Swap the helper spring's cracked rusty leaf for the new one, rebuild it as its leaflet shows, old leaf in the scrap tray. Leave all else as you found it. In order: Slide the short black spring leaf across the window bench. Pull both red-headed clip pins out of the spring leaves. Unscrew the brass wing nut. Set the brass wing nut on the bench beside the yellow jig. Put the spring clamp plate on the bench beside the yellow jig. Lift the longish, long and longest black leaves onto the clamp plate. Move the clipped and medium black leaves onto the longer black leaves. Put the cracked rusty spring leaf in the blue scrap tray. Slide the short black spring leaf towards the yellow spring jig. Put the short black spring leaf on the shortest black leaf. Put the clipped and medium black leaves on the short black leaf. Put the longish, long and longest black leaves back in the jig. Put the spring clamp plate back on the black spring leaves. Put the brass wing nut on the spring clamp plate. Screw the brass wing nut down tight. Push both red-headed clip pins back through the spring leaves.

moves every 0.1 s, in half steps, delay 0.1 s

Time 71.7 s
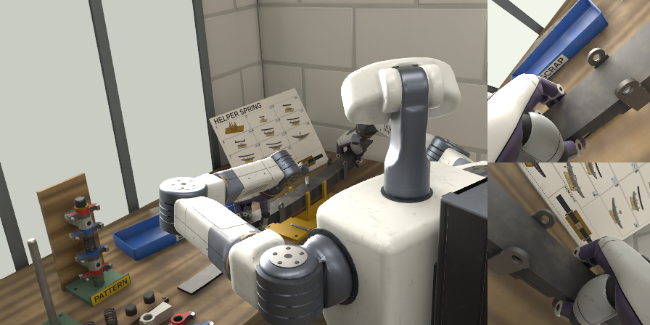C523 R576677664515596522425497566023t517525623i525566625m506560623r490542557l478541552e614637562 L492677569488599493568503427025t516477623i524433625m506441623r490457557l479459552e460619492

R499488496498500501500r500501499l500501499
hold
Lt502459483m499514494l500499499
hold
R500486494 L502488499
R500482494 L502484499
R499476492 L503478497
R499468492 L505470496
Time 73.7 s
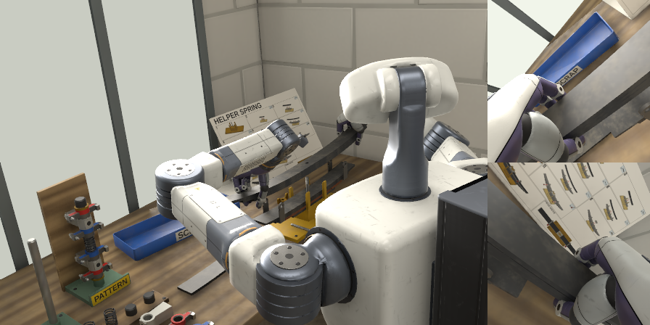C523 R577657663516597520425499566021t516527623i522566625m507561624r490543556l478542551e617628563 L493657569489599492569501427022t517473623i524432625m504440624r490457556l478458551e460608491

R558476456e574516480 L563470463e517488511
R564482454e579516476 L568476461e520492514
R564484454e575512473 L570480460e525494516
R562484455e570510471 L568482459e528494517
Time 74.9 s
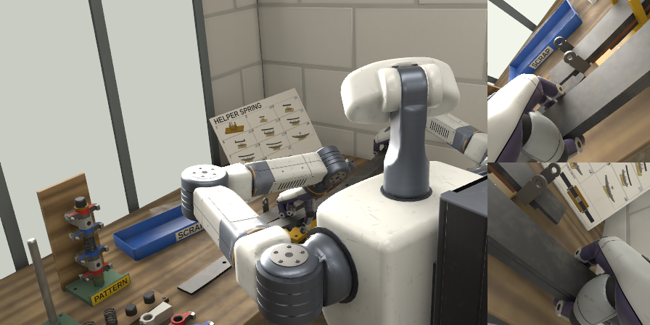C523 R603675650515597520425498566021t516527623i522566625m507561624r490543556l478542551e646638550 L519674555489599492569501427022t517473623i524432625m504440624r490457556l478458551e470617497

R504534483e506512493 L509536490e503556501
R503524486e502512495 L508524493e502556499
R500510489e501508497 L506512493e503540497
R498500490e499504498 L502502495e502518499
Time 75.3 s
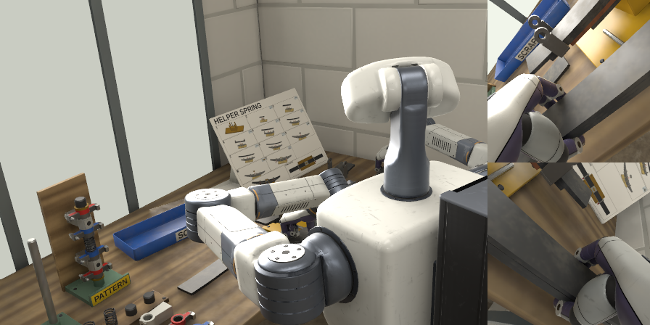C523 R604689648515597520425498566021t516527623i522566625m507561624r490543556l478542551e647643548 L520688554489599491569501427022t517473623i524432625m504440624r490457556l478458551e471632497

R498494490e500502500 L502496495e502512499
R498494490e500502500 L504492494e501514497
R498490490e500502500 L505488496e501516497
R498484490 L503482497e501514497
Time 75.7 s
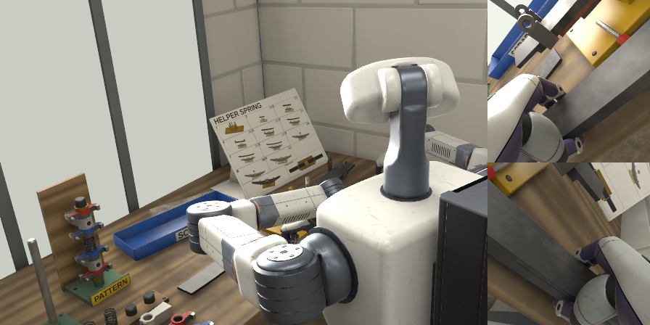C523 R604693648515597520425498566021t516527623i522566625m507561624r490543556l478542551e647644548 L520693554489599492569501427022t517473623i524432625m504440624r490457556l478458551e471636497

R498484490 L503482497e499508498
Le500500500
Le501494502
hold
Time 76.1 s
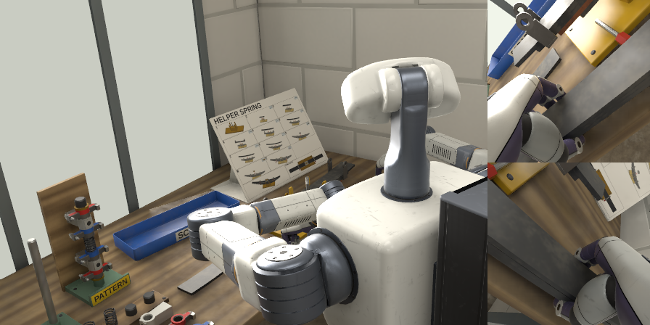C523 R604693648515597521425497566021t516527623i522566625m507561624r490543556l478542551e647644548 L520693554488599492569502427022t517473623i524432625m504440624r490457556l478458551e471639496

hold
R500500494t502524492i499486496m499489495 L501496497t501477492i498514496m501511495
Rt500504499i500497499m500498499 Lt500496499i500503499m500502499
Rt500499500i500501500m500501500 Lt500501500i500498500m500499500
Rt500498500i500503500m500503500 Lt500502500i500497500m499497500
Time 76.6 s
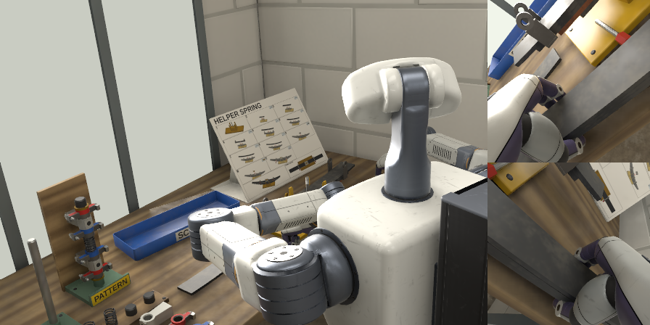C523 R604693648514596522425496566024t516525623i522567625m508562624r490543556l478542551e647644548 L520694554488599493568504427024t517475623i523431625m505440624r490458555l478458551e472639496

Rt499496500i500507500m500511500r500499502l500499501 Lt499504500i500493500m499489500r500501502l500501501
Rt499482500i500521500m500524500r500497503 Lt498518500i500480500m500473500r500503504
Rt499474500i501526500m499533499r500498506l500498505 Lt498526500i500475499m501465499r500502508l500501504
R501504497t499481500i501516500m499522500r500499504l500499503 Lt498517500i500486500m502480500r500501506l500501503
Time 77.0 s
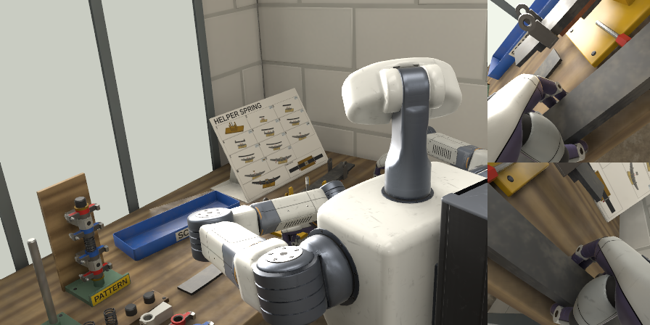C523 R603692648515597522425497566057t516510624i522583625m508581625r490541558l478541552e647644548 L521693554489599494568503427057t516490624i524415626m504419625r490460558l478459552e471639496

Rt499495500i501504500m499507500r500500503l501498504 Lt499504500i500497500m502495500r500500505l501501506
Rt500503500m499497501r500500502l501499504 Lr500500505l501501504
Rt500504500r500500502 Lt500497501r500499506l501501504
Ri500499500r500500502 Li500501500r500499505l500500502
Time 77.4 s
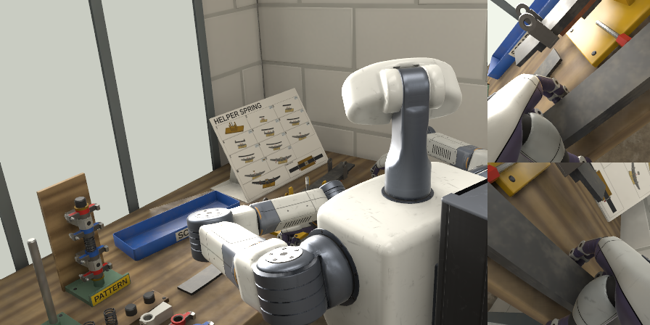C523 R604693647515597521425497566078t515500624i524593625m506594625r490540563l479539558e647644548 L521693554489599494568503427077t515500624i524407625m506407625r490461566l479461558e471639496

Rm500499500r500500502l500500501 Ll500500501
R501500502r500500502l500500501 L498500501
R501498502 L498498501
hold
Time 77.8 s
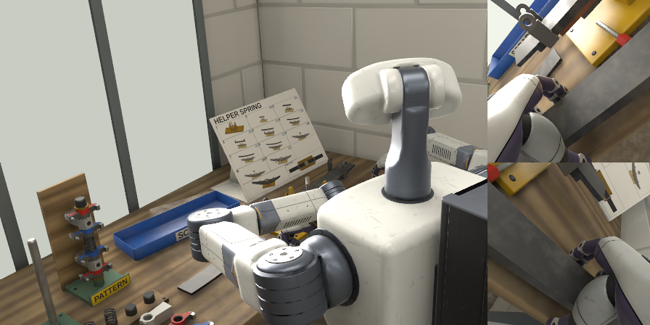C523 R604693648515597521425498566076t515501624i524592625m506592625r490540565l479539559e647644548 L521693554489599494568503427076t515499625i524408625m506407625r490460569l479461559e471639496

R499496503 L499498503
L499498503r499500500
R501496502 L499496503r499500499e498492501
L498496501r500500498e498492501
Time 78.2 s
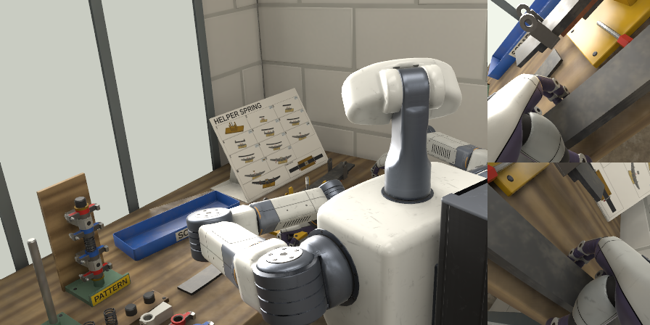C523 R604692648515597521425498566076t515501624i524592625m506592625r490540566l479539560e646644548 L520693554489599493568503427076t515499625i524408625m506407625r490460570l479461559e471638496

R501496502 L498494501e498492501
R500496500 L500494500r500500498
R498492501 L500490500r500500498
R500486500 L500484500
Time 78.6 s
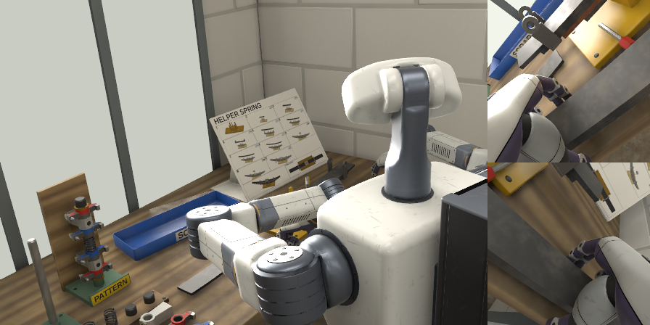C523 R604692648515597521425498566076t515501624i524592625m506592625r490540566l479539560e646644548 L520691554489599494568503427076t515499625i524408625m506407625r490460567l479461559e471637496

R500474500 L500472500
R500456500 L500454500
R500438500 L500434500
R500420500 L500412500e497426508
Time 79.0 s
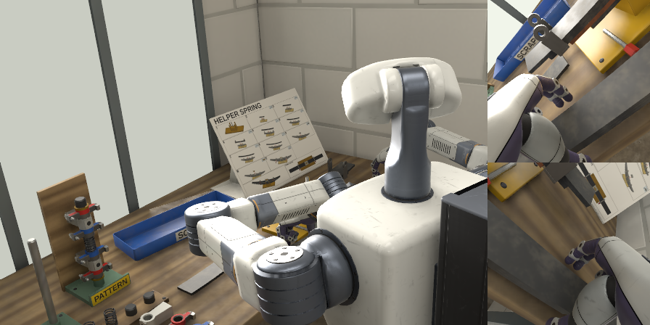C523 R604685648515597521425498566076t515501624i524592625m506592625r490540566l479539560e647641549 L520684554489599494568503427076t515499625i524408625m506407625r490460566l479461559e470633497

R500408500e503464507 L498404501e496394506
R497402499 L497402508e501398502
R487410499498500501500 L493414520499498498500e503414497
R463434499493500505500 L481440544502496495500e502440495
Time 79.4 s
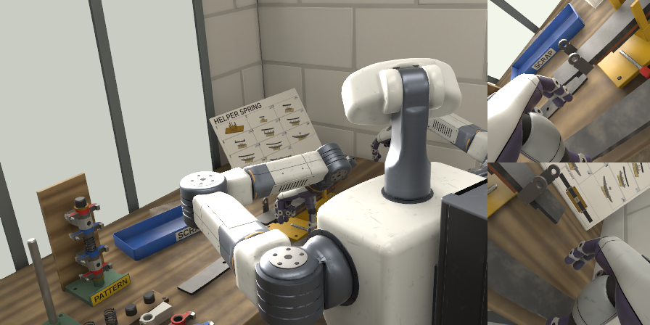C523 R603666648515597521425497566076t515501624i524592625m506592625r490540566l479539560e646634551 L520665555489599494568503427076t515499625i524408625m506407625r490460566l479461559e470613497

R439454502490500506500 L470462567503494492500e503468497
R418476504488500507500 L462482584505494492500e510496505
R405488503487500510500 L460488591505494492500e516504507
R397494501485500512500 L458492591507492491500e524506512
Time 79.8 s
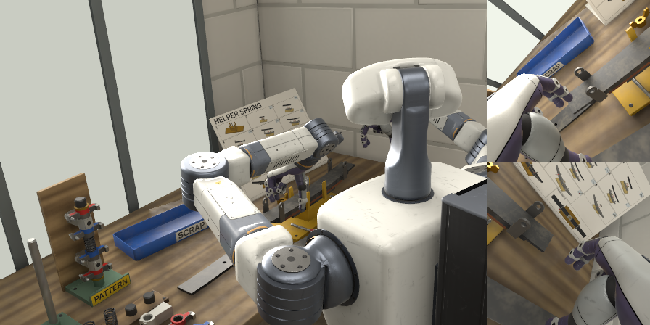C523 R589658648510599514425499566076t515501624i524592625m506592625r490540566l479539560e635633557 L513657570495600496572501430076t515499625i524408625m506407625r490460566l479461559e473610498

R399494501485500510500 L465494580508494493500
R403492499487502510500 L474496560507496495500
R414492499488502509500 L482498537
R435494499492500507500 L491500516502498499500
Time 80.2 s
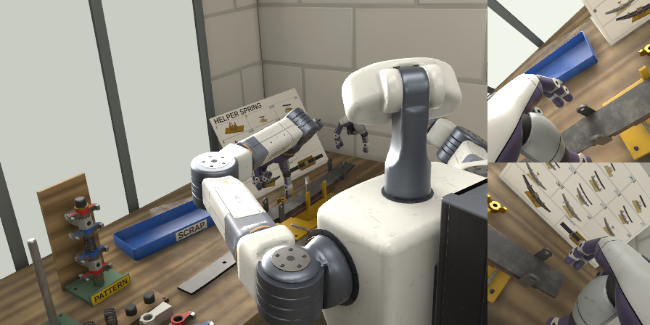C523 R569657647503600503426500567076t515501624i524592625m506592625r490540566l479539560e620631562 L507656584500600499574499433076t515499625i524408625m506407625r490460566l479461559e477611500

R461496500495500504500
R485498499 L502500499
hold
hold
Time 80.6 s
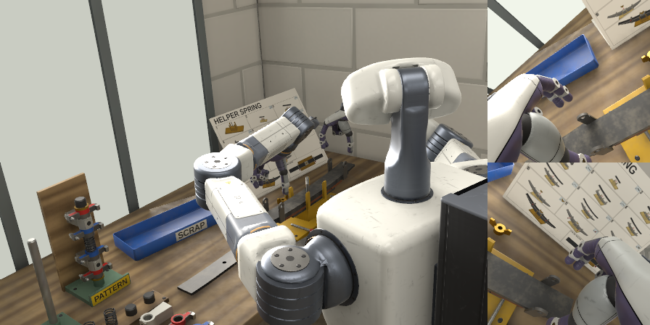C523 R561656647500600500426500567076t515501624i524592625m506592625r490540566l479539560e615630563 L506656586500600499575500433076t515499625i524408625m506407625r490460566l479461559e478611500

hold
hold
Lt500501499i499499500m500504500
Lt500505500i497494501m499517494
Lt500510499i494490499m499540476
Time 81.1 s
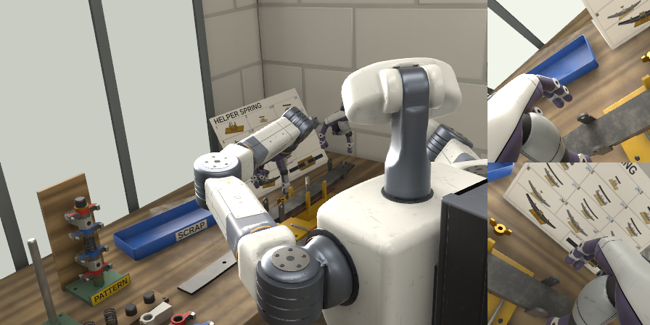C523 R561656647500600500426500567076t515501624i524592625m506592625r490540566l479539560e615630563 L506656586500600500575500434075t515500624i522405626m505414623r490460566l479461559e478611500

Lt500511499i493490498m500541459
Lt501508499i495493498m502527459
hold
hold
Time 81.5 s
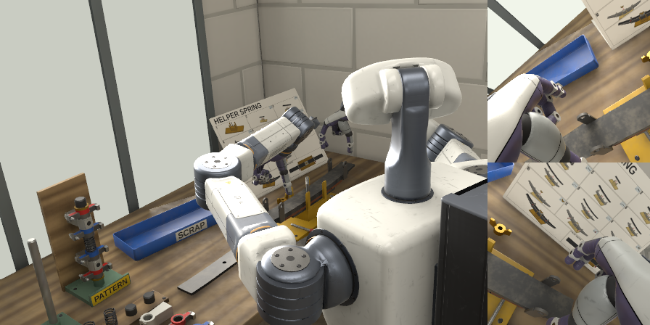C523 R561656647500600500426500567076t515501624i524592625m506592625r490540566l479539560e615630563 L506656586500600500575500434071t515511623i516394624m506456577r490460566l479461559e478611500

Lt500501500m500500497
hold
Rt500499500i499501500m500497500
Rt500495500i497506500m499482494
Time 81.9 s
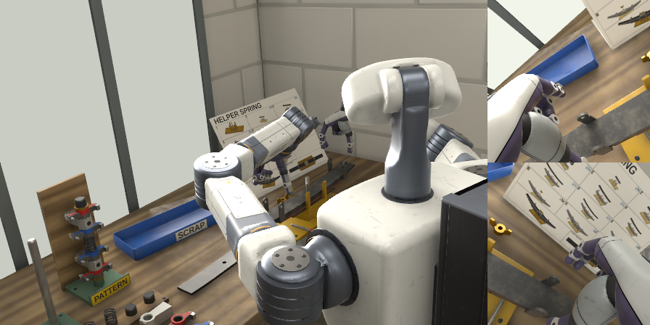C523 R561656647500600500426500567076t515501624i523592625m506592625r490540566l479539560e615630563 L506656586500600500575500434072t515512623i515394624m506456575r490460566l479461559e478611500

Rt500491500i494510499m499459475
Rt500489499i493511498m500458458
Rt500492499m501476461
Rm501492476
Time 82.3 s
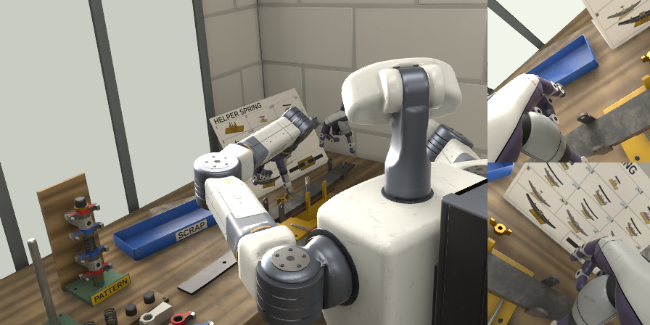C523 R561656647500600500426500567071t515489623i516605624m506545585r490540566l479539560e615630563 L506656586500600500575500434072t515512623i515394624m506456574r490460566l479461559e478611500

hold
Rm500499496
hold
hold
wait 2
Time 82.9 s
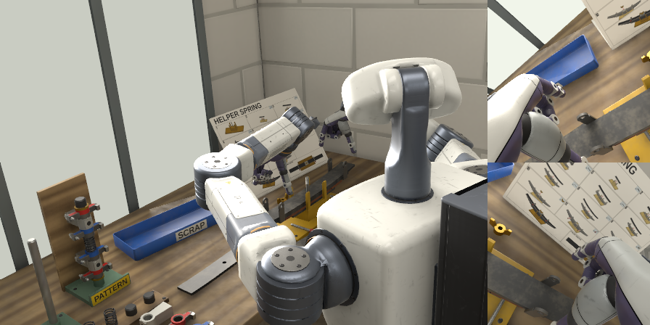C523 R561656647500600500426500567072t515488623i515605624m506544575r490540566l479539560e615630563 L506656586500600500575500434072t515512623i515394624m506456574r490460566l479461559e478611500

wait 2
R500506500t500509502i499489502 L500506500t500488502i500510502
R500514500 L500514500t500486502i500512502
R500528500t500508501i500491501 L500528500i500508501
R500536500t500504500i500496500 L500536500t500495500i500504500
R500540500t500503500 L500538500t500502501i500504501m500500499
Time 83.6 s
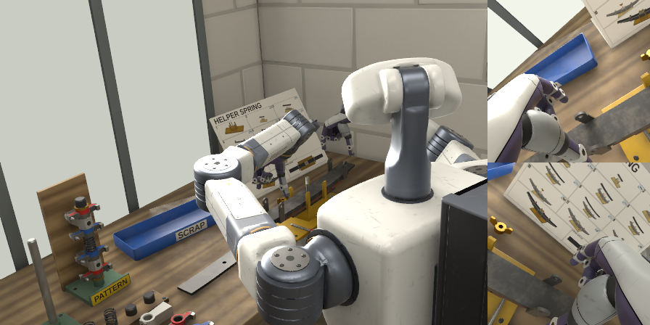C523 R561660647500600500426500567056t515497625i515594625m506544575r490540566l479539560e616633562 L506660585500600500575500434053t515499625i516405626m506456574r490460566l479461559e477614500

R501534502t500503500i500499500 L500534500t500489501i500518501m500500497r500500497l500500498
R500528500t501508501i501490501m500500499r500500499l500500499 L500528500t500504498i500501499m500501500r500500499l500500501
R498522501t500502500i500499500r500500501l501500500 L500524500m500500501r500500501l500500501
R499516498t500508500i500492500m500500499r500500499l500500499 L500516500t500507498i500491499
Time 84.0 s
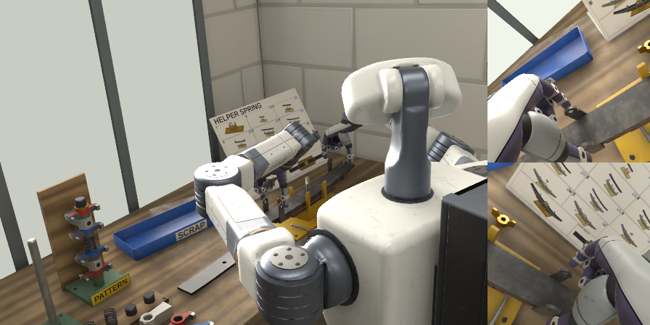C523 R561666647500600500426500567048t515503625i515588626m506544574r490540565l479539559e616636562 L506667586500600500575500434046t515497626i515414626m506457573r490460565l478461559e477617500

R500512500t500498499i500505499m500500501r500500501l500500501 L500510500t500500499r500500501
Rm500500501 L500504500i500499500
Ri500506500
hold
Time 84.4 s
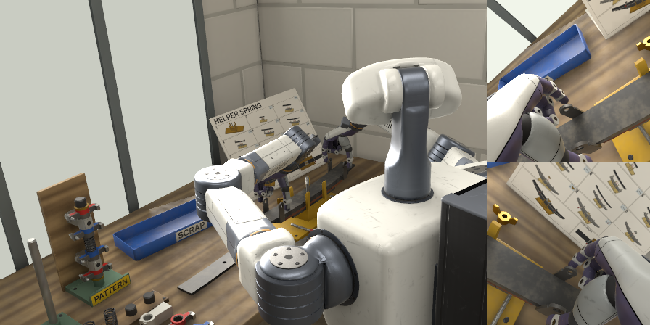C523 R561668647500600500426500567050t516503624i515591625m506544575r490540566l479539560e616636562 L506668586500600500575500434052t515499624i515408625m506456574r490460566l478461560e477618500

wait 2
Rt499506500i500496500 Lt500495500i500506500
hold
Ri500496500 Lt500495500i500506500
Rt500505500i500496500 Lt500495500i500506500
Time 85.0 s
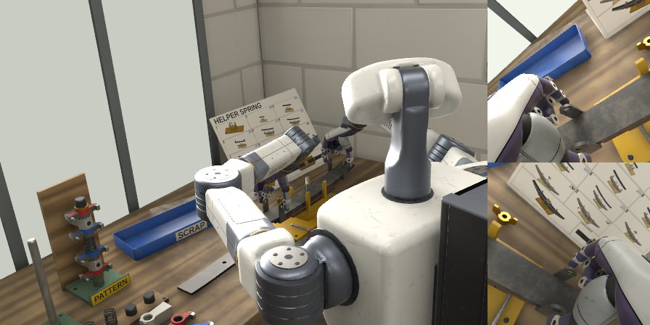C523 R561668647500600500426500567044t515507624i515589626m506544575r490540566l479539560e616636562 L506668586500600500575500434045t515495624i515413625m506456574r490460566l478461560e477618500

Rt500505500i500496500 Lt500495500i500505500
Ri500496500 Lt500496500i500505500
Rt500504500i500496500 Lt500496500i500505500
Ri500496500 Lt500496500i499500500
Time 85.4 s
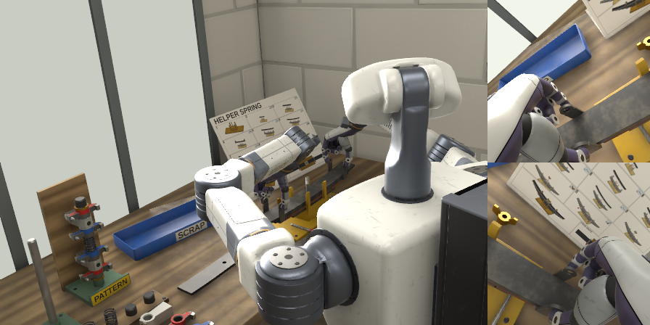C523 R561668647500600500426500567038t515511624i515584626m506544575r490540566l479539560e616636562 L506668586500600500575500434037t515490624i515418625m506456574r490460566l478461560e477618500

Rt500498500i500495500 Lt500501500
Ri500499500 Lt500485498i501516498m500500499r500500498l501500499
Rt501516498i501485498m500500498r500500498l500500498 Lt502469494i504533493m500500497r500500497l501500497
Rt502533493i503469493m500500497r500500497l501500497 Lt504457487i506543486r500500497
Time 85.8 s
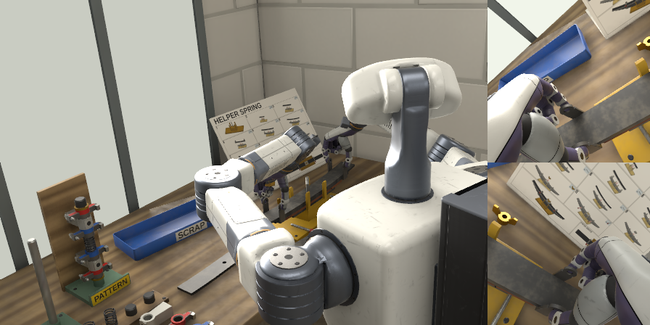C523 R561668647500600500426500567035t515512624i515580625m506544574r490540566l479539560e616636562 L506668586500600500575500434032t515487624i515421625m506456573r490460565l479461558e477618500

Rt504544487i505458486m500500497r500500497 Lm500500497r500500497l501500497
Rm500500497r500500497l501501497 Lt504456485i506542484m500500497r500500497
R499500498498500501500t504543485i505457484m500500497r500500497 Lt505456486m500500497r500500497l501500498
Rt503543486m500500497r500500497l500500498 Lm500500497r500500497l500500498
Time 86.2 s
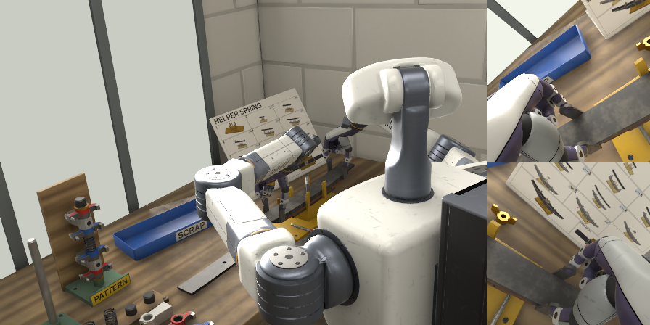C523 R562669647500600500426500567031t516516624i517579625m506544570r490540562l479540556e617637562 L506668585499600500575500434031t516485624i516422625m506456569r490460561l479461555e477618500

Ri504457485m500500497r500500497l500500498
Lm500500497r500499497l500500498
Rt505543485m500500497r500501497l500501498
Lm500500497l500499498
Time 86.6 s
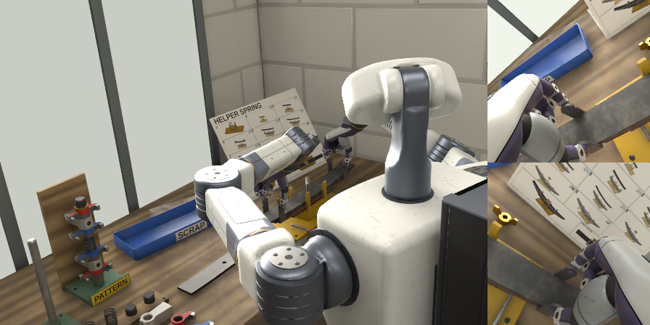C523 R561669647500600500426500567031t515515624i515579625m506544567r491540559l479540553e617637562 L506668585499600500575501434031t516485624i517422625m506456566r490459558l479461553e477618500

Rm501500497l500501498
Rr499501499 Lm500499498r500499499l500499499
Rm500501498l500501499
hold
R498498501r500501499 Lr499499499l500499499
R498494501 L503496501
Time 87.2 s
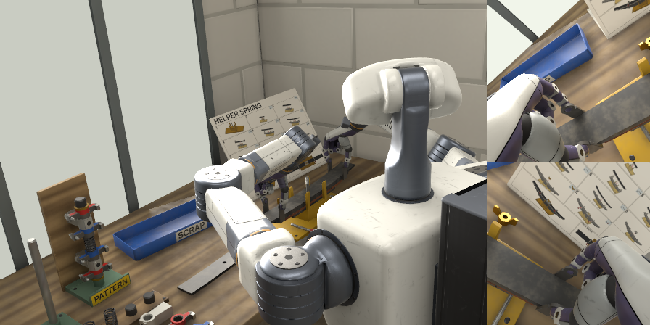C523 R561669647500600500426500567031t515516624i515579625m506545563r490542557l478542551e617636562 L506668585499600500575500434031t516485624i517422625m506455563r490458556l478459551e477618500

R498488501 L503490501
R497480499 L503482501e499482498
R497470497 L502472499
R498460494 L501462497
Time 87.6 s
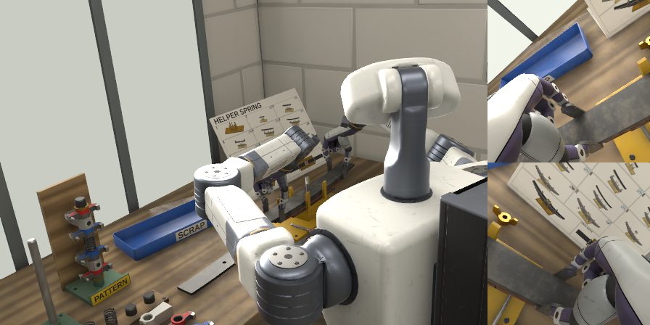C523 R561668647501600499426501567031t515515624i515579625m506545563r490542556l478542551e616636562 L506668585500600498575499434031t517485624i517422625m506455563r490458556l478458551e477616500

R497448493 L503450497
R497442493 L503444497
R496434495 L503434497
R498434494 L503434497
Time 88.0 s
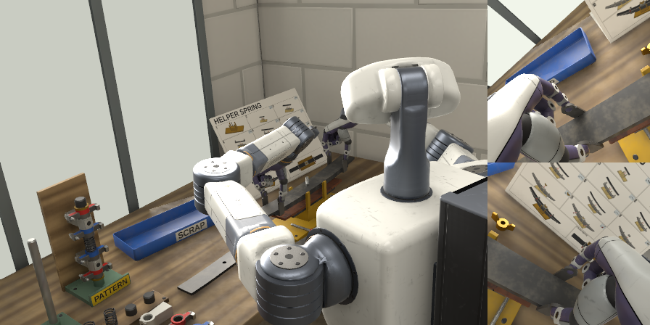C523 R561660647500600499426501567031t515516624i515579625m506545563r490542556l478542551e616632563 L506660585500600498575499434031t517485624i517422625m506455563r490458556l478458551e477613500

R498436494 L504436499
R498440494 L503440497
R500442494 L505442496
R503444490 L509444495
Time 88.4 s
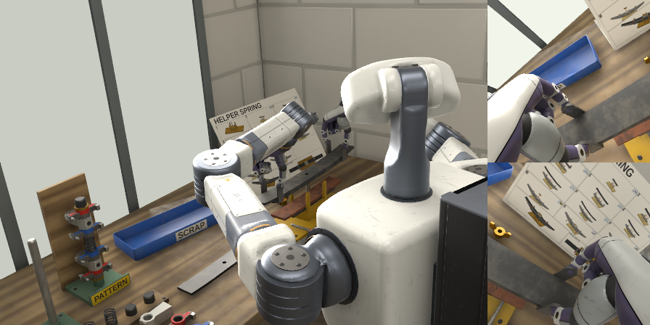C523 R561651647500600499426501567031t514516624i515579625m506545563r490542556l478542551e614628563 L506651585500600498575499434031t517485624i517422625m506455563r490458556l478458551e478608500

R514452486 L519452488
R529464476e536494494 L535464480
R548478469e561508487 L553480471e511488502
R560492462e574518480 L566488466t504457485r500499500e513488501
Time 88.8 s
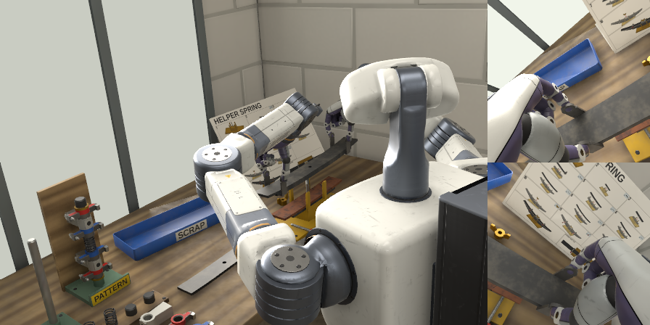C523 R566646644500600499426501567031t514516624i515579625m506545563r490542556l478542551e621627562 L511647582500600499575499434031t517485624i517422625m506455563r490458556l478458551e479606500

R566498459e576520475 L571494462e517496504
R565498458e575516473 L572496459e519498505
R561500459e570514471 L568498461e522500507
R558504460e567510468 L563502465e526490505
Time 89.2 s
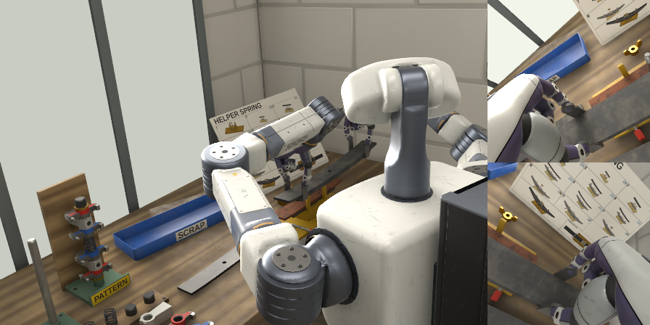C523 R580649637500600499426501567031t514516624i515579625m506545563r490542556l478542551e636631557 L525649575500600499575500434031t517485624i517422625m506455563r490457556l478458551e483606501

R549518466 L553514471e521496505
R533534474 L540530476e512510504
R519548482 L526546484e506522504
R508556486 L515554488e501530504
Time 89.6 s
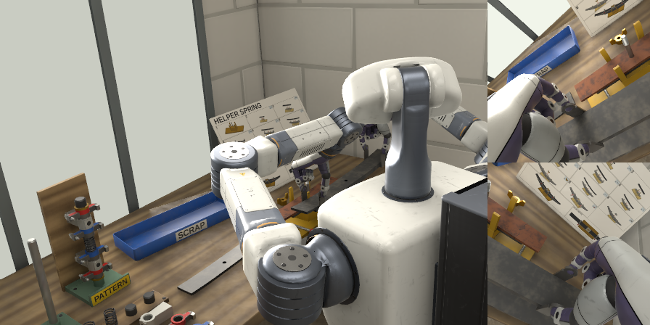C523 R588658632500600499426501567031t514516624i515579625m506545563r490542556l478542551e646634551 L533658570499600499575500434031t517485624i517422625m506455563r490457556l478458551e486609502

R506556487 L512554491e501530504
R505548490 L510546492e501524502
R503534490 L509532495
R500524494 L507520495
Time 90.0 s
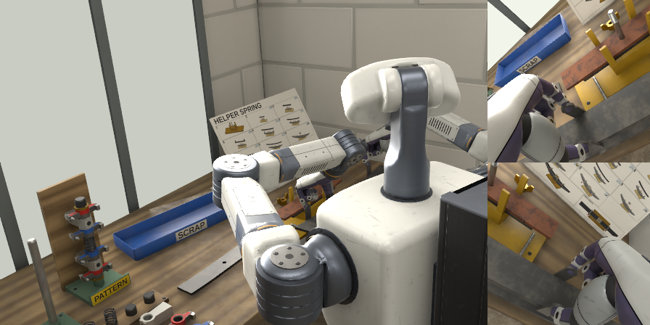C523 R589670631500600499426501567031t514516624i515579625m506545563r490542556l478542551e650637548 L534671569500600498575499434031t517485624i517422625m506455563r490457556l478458551e486615503

R498514494 L503510497e498522501
R498510494 L504508499e501522502
R498506494 L504506499e500516500
R499502496 L504500499e500506500
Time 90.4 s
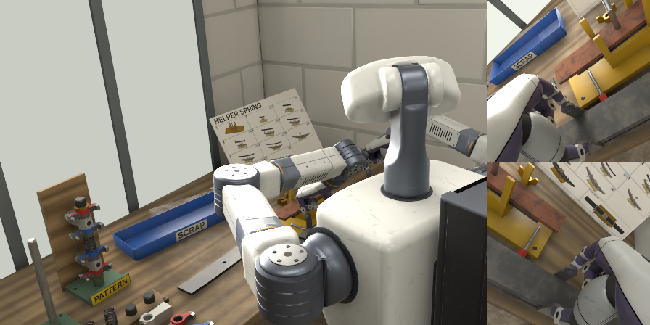C523 R589675631500600499426501567031t514516624i514579625m506545563r490542556l478542551e650638547 L534675569500600499575499434031t517485624i517422625m506455563r490457556l478458551e486619503

R499498496 Le500502500
L503496501
hold
hold
R497506497t502523496i503477496 L502504499t502477496i500523496
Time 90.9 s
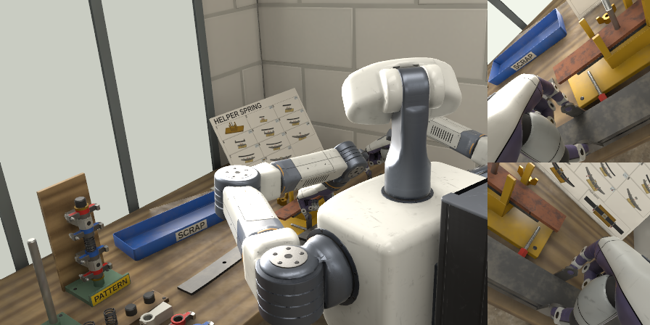C523 R590675631500600500426500567031t514516624i514579625m506545563r490542556l478542551e650639547 L534675569499600500575500434031t517484624i517422625m506455563r490457556l478458551e486620503

Rt501500500i500499500 Lt501500500i500501500
R499504498t500498500i500502500 L502504499t500502500i501498500
Rt500497500i500503500 Lt500503499i501496500
Rt501489499i501509500m500499503r500499502l500499501 Lt500511499i501491500m500501503r500501502l500501501
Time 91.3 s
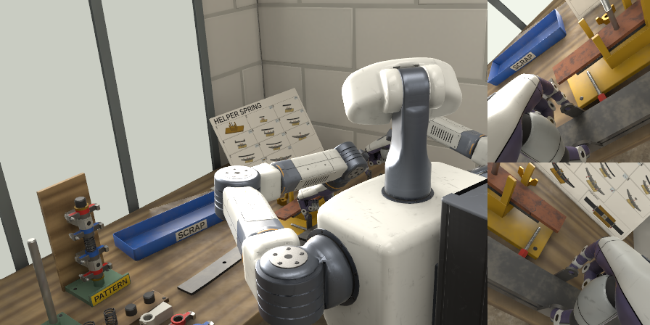C523 R589675631499600500426499567036t513512624i514582625m506545563r490542556l478542551e650639547 L535675569500600500575500434036t517488624i517418625m506455563r490457556l478458551e486620503

Rt502484499i501516500m500499507r500497503l500499504 Lt499516499i499484500m500501507r500500504l501502505
Rt502489500i501511500m500498507r500499506l500499503 Lt498512500i498487500m500502507r500501503l500501504
Rt501497500i501502500m500500506r500499504l501499505 Lt499503501i498498500m500500506r500502506l501502504
Ri500497500m500500504r500500503 Lt499498501i499504500m500500504l501501504
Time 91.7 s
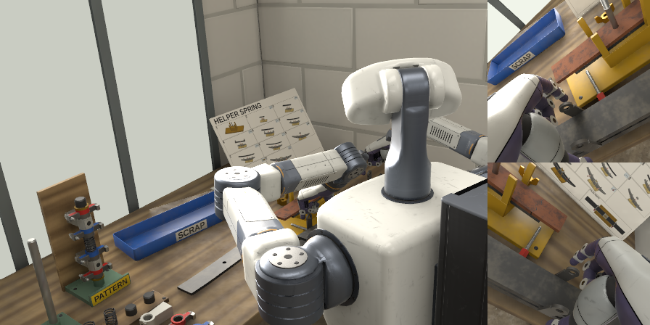C523 R589675631500600500426500567055t515499624i515595625m506543571r490540562l478540555e650639547 L535676569500600500575500434056t515502624i516404625m506457571r490459561l478460555e486620503

Rt500502500m500500503r500500502l501499504 Lm500500503r500499503l501500504
Rm500500502r500500502l500500502 Lt500498500m500500502r500500502
Rr500500502 L501498502r500500502
R501500502r500500502l500500501 Ll500500501
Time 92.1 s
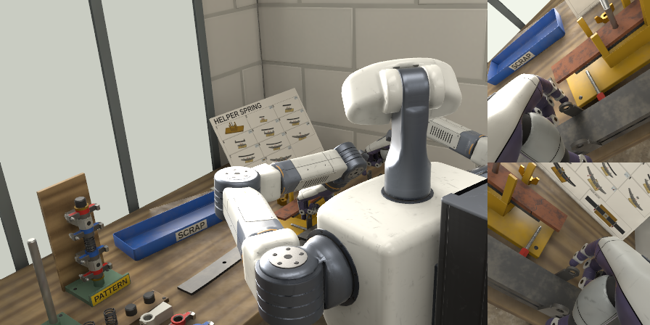C523 R589675631500600500426500567052t515501624i515593625m506543574r490540564l479539559e650639547 L535676569500600500575500434051t515499624i515407625m506457574r490459565l479461559e486620503

L501500502r500501501
R503500501 L501500502
R503500501
R503498501 L501498502
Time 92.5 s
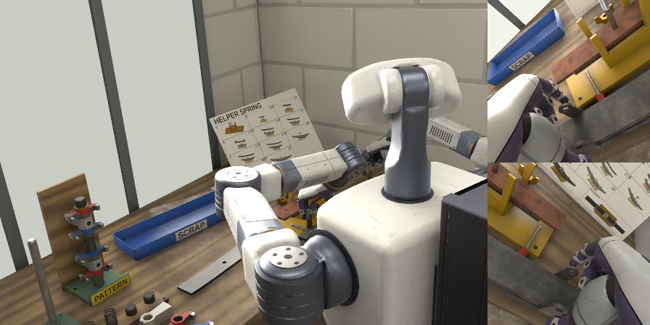C523 R590676631500600500426500567052t515501624i515593625m506544574r490540566l479539560e650639547 L535676569500600500575500434051t515499624i515408625m506457574r490460566l479461560e487620503

R500494500 L501496502
R500488500 L500490500
R500478500 L500482500
R504466499 L497470499e497478499
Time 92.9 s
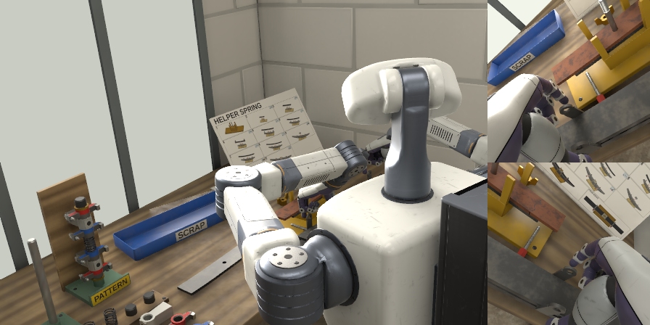C523 R590673631500600499426500567052t515501624i515593625m506544574r490540566l479539560e650638548 L535674570500600500575500433051t515499624i515408625m506457574r490460566l479461560e487619503

R509454495500502500500 L497458497e495472498
R525452486500508500500 L488450485e477470492
R549460472500516500500 L475448469e463470489
R570472460500522500500 L461454451500502500500e441474480
